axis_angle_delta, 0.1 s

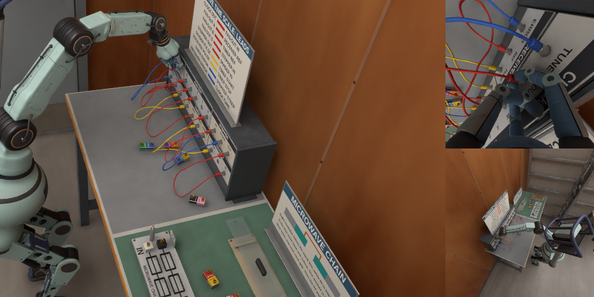R 616 233 198, 46 3 -89, 89 4 46, 19, tips 0 26 97, 11 -7 139, -10 -8 139. Base. Camera -18 -1400 1418, 36 64 -68, 92 -36 16

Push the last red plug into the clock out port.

position: -0.4 -0.1 -0.1; rotation: 0.10 -0.99 0.02 0.4; gripper: 1.4; thumb: 0.0 0.1 0.2; index: -1.9 0.7 -0.7; middle: 1.9 0.7 -0.8
base: 0.0 0.0 0.0
